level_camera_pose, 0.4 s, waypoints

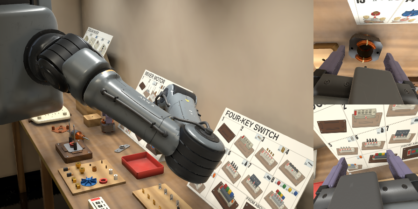R 153 520 1172, 66 65 37, 42 9 -90, 94. L -228 650 1824, 0 100 0, 26 0 -97, 94. Base. Camera 720, 0 31 95, 100 0 0
R538630543566565537542509410094 L443662706500600500526500403094 B500500500

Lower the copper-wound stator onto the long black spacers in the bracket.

L443671706500600500525500403094
